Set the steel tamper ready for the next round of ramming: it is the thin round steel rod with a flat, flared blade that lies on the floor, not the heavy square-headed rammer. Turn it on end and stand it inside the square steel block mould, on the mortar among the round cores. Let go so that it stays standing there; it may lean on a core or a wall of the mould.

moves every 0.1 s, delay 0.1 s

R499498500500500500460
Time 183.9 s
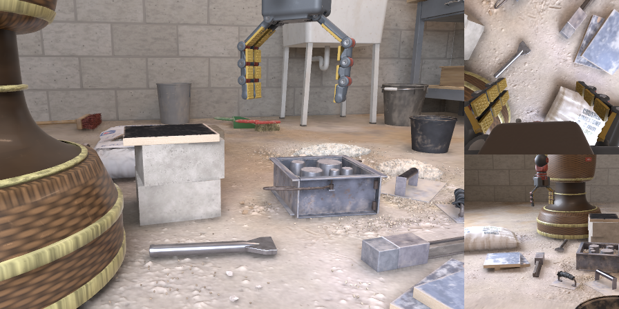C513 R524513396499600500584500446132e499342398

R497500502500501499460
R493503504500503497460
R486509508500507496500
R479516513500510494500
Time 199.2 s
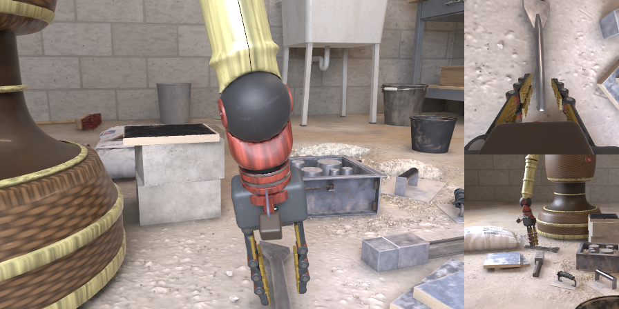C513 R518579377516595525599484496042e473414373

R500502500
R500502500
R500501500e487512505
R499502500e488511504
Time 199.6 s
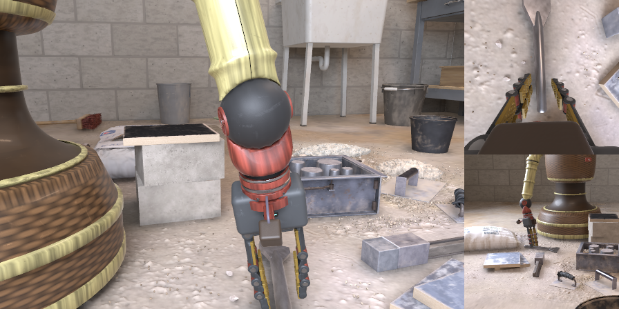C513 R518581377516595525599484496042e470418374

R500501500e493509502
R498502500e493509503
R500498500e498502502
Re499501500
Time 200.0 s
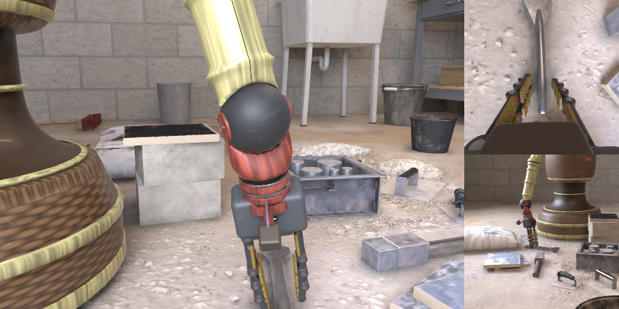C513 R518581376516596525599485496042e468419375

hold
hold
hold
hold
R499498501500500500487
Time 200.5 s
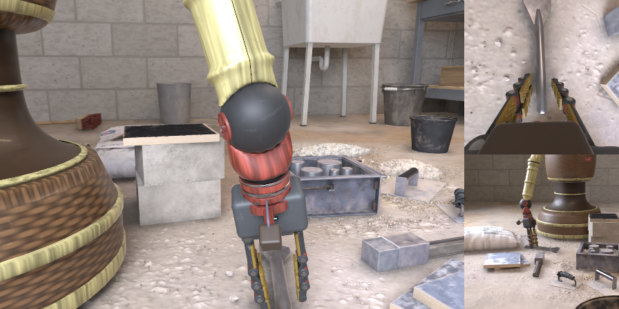C513 R518581376516596525599484496042e468419375

hold
hold
hold
hold
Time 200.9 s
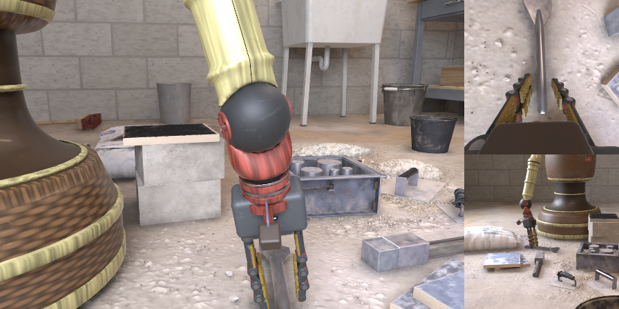C513 R518581377516596525599484496042e468419375

hold
hold
hold
R500498500500500500471
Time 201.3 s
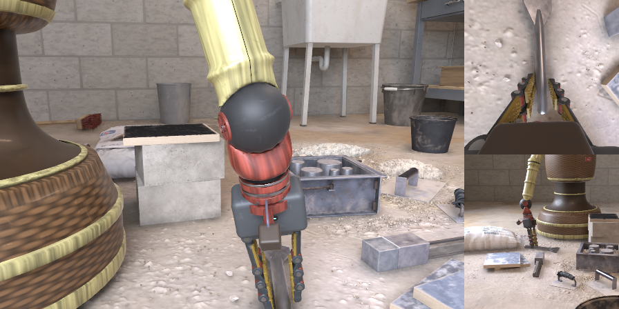C513 R518581377516596525599484496029e468419375

Re495505502
R499499500
hold
hold
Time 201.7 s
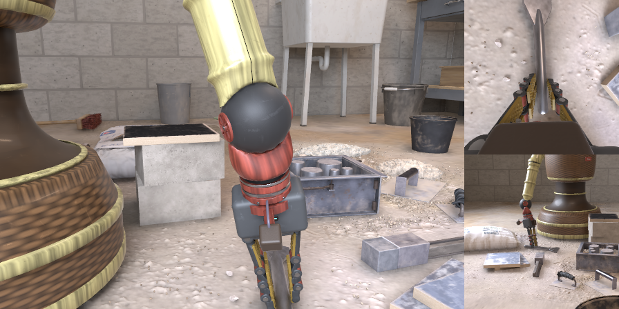C513 R518581377516596525599484496023e466420376

R499495500500500500500
R500490501500499500500
R501480503
R501471504501497500500
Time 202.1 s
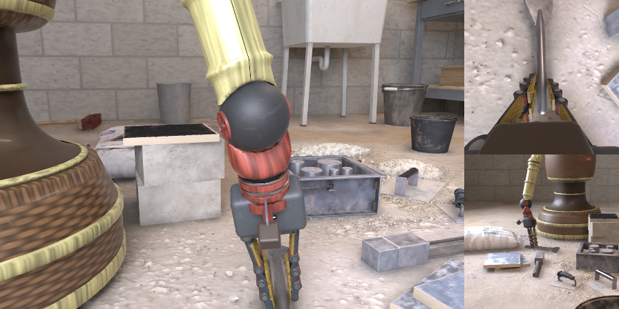C513 R518580377516596524599484497023e469416375

R501464508502496501500
R501458513503496502500
R501455518504495502500
R502457523505495503500
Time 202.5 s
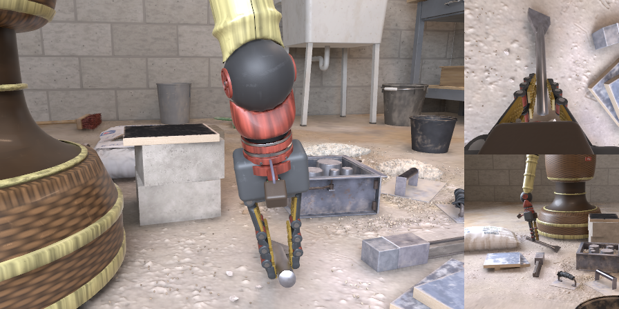C513 R519565381514595527599485502023e477397375

R502461528505495504500
R501464532505495504500
R501468535505496504500
R502471538506497504500
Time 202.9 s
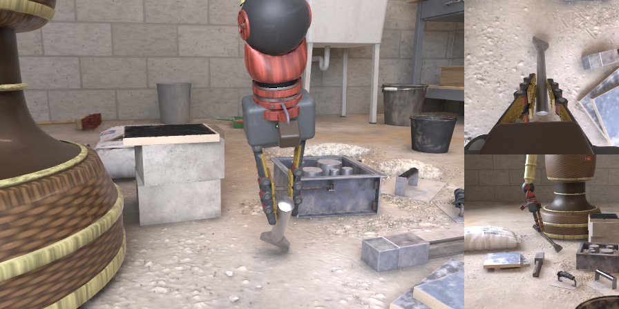C513 R519549393507594533599490508023e485383380

R502477538505497504500
R502482537504497504500
R502487534503498504500
R502491532502499504500
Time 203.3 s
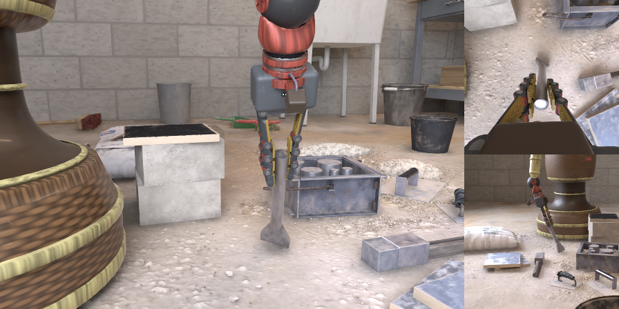C513 R520541409500593538599495511023e489376390

R501494529
R500494525501500502500
R500487519
R501477513501501501500
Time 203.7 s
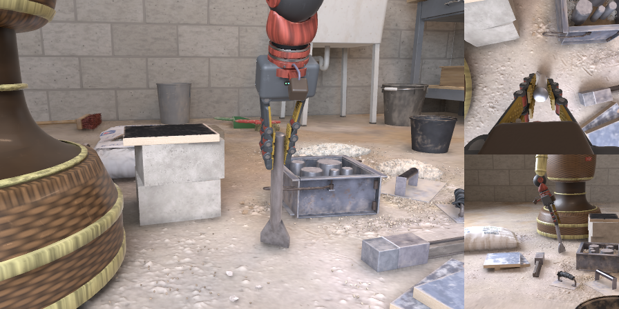C513 R521538421497592538599499512023e492373398

R503465510501505501500
R504456511501510500500
R507455516501513500500
R510458522501515501500
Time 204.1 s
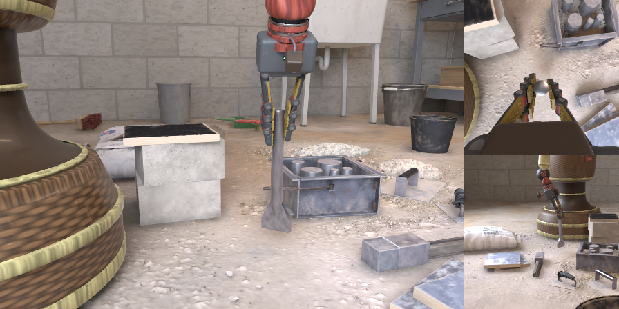C513 R522524426501592539600499501022e492357402

R514465531501516501500
R517471539501516500500e488484531
R519478544501516500500
R520483546502517499500
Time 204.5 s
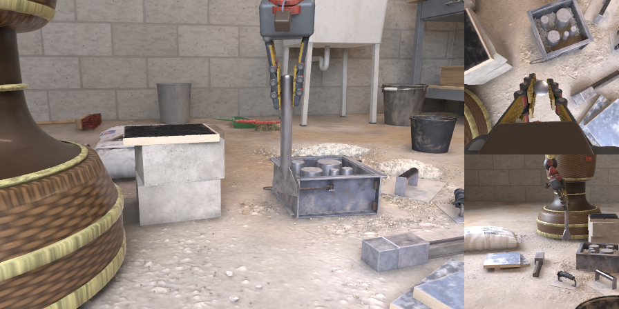C513 R529511441509592538597500476022e489347415

R522488547502518499500
R522491548503518499500
R522492549503517499500
R521493549503517498500
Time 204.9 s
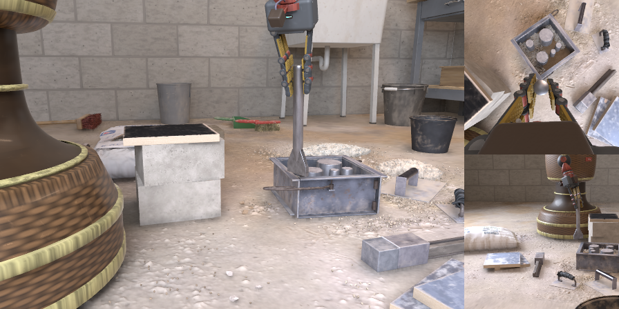C513 R538508462520591536587500451022e486348431

R522494548503518498500
R522494547503518498500
R521494545502516498500
R518495540502514499500
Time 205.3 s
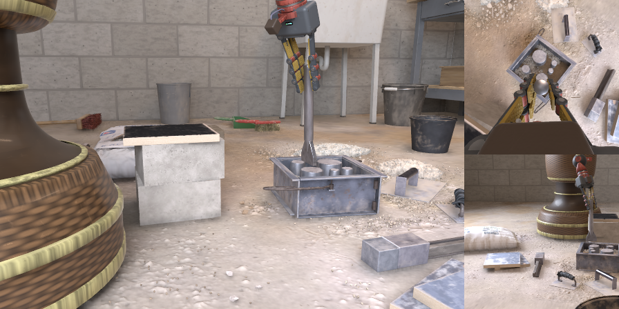C513 R548508483531590531571500430022e482352446

R514495531501511499500
R511495522501508499500
R508495516501505499500
R505495512501503499500
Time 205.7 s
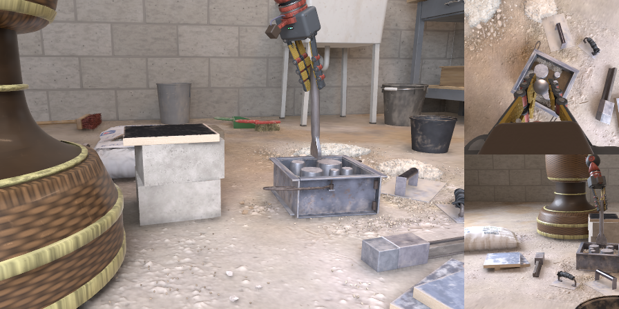C513 R553508496536589526559500419022e481355454

R502495506
R500495501
hold
hold
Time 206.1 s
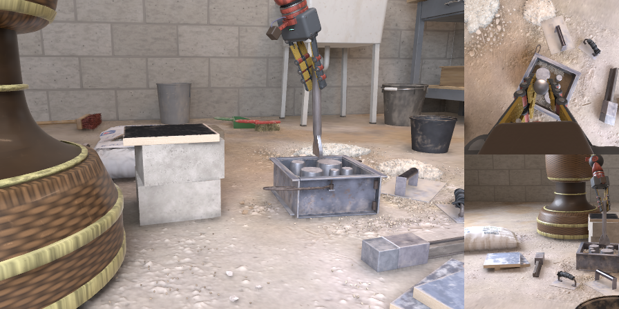C513 R555508499537589526558500418022e481356455

hold
hold
hold
R499495499
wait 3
R497496499
R495498497500498499500
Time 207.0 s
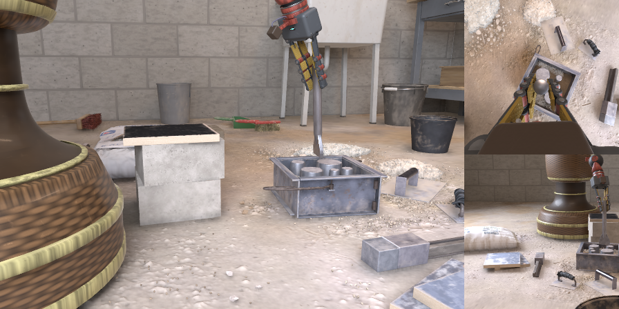C513 R555508499537589526558500418022e481356455

R493500496501496499500
R493503495501495500500
R494508496500495500500
R497512497500496499500
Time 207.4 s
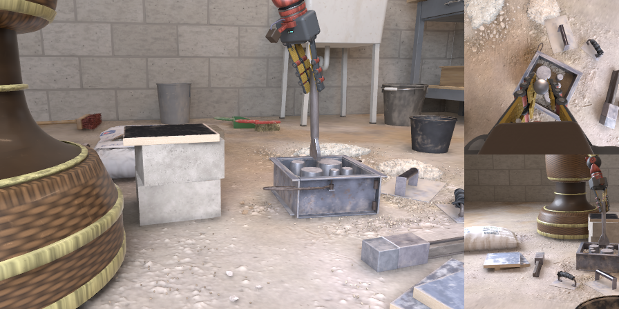C513 R552511497535589529563500423022e481358453

R499512498
R500510496
R501507492500503500500
R502504487500505500500
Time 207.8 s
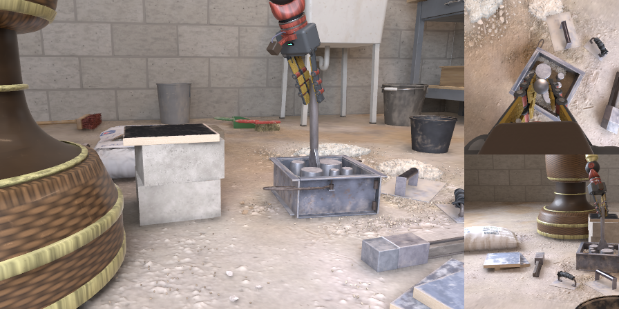C513 R553518495535589529563500423022e482365452

R504502485500506499500
R507500484500507499500
R509499485500508500500
R510500487500508500500
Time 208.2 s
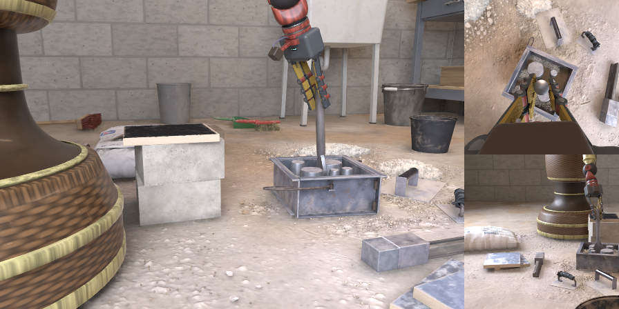C513 R557520489538589525555500417022e481368449

R506502489500506500500
R503503491500504499500
R501503495
R500502498
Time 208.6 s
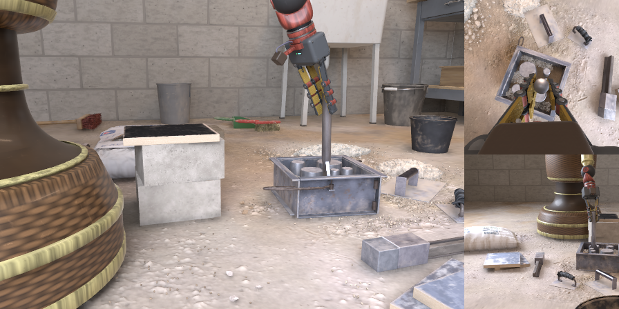C513 R559523485540589522550500413022e481372447

R500501499
R499500499
R499498500
R498498500
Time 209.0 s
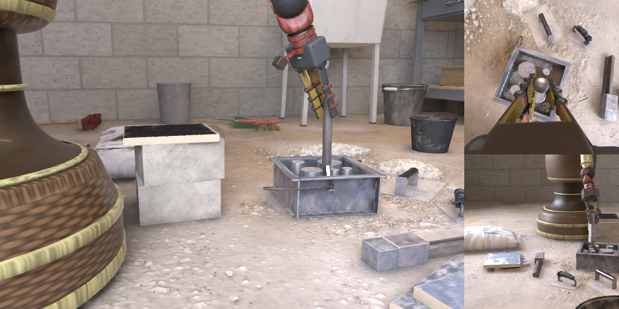C513 R559525485540589522550500413022e481374447

hold
hold
hold
R498496499
hold
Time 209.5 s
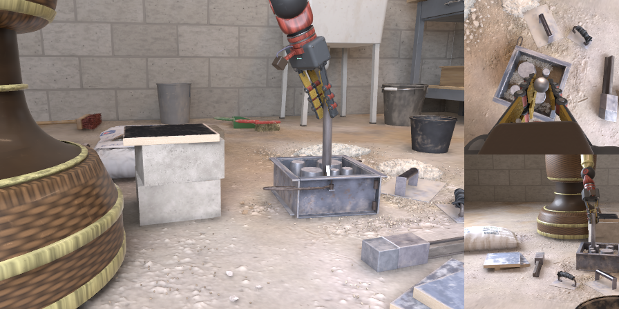C513 R559525485540589522550499413022e480374447

hold
hold
R498495499
hold
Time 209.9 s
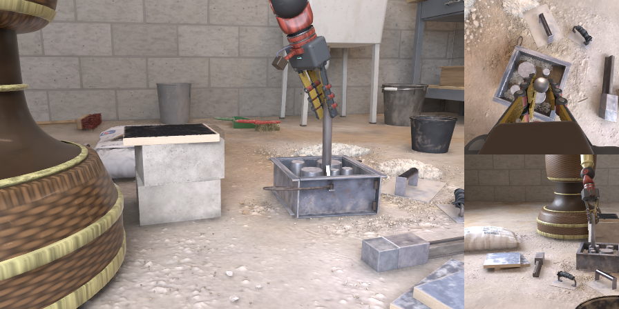C513 R559525485540589522550500413022e480374447

hold
hold
R499498500500500499518
hold
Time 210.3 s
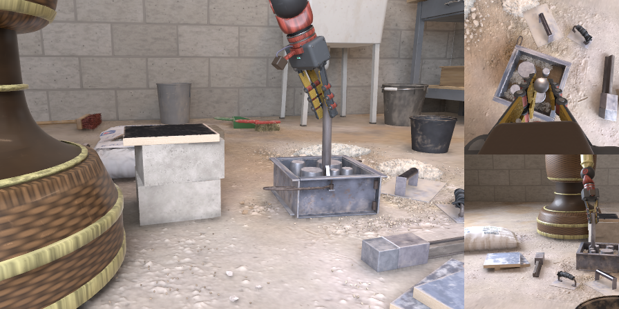C513 R559525485540589522550500413022e480374447

hold
hold
hold
hold
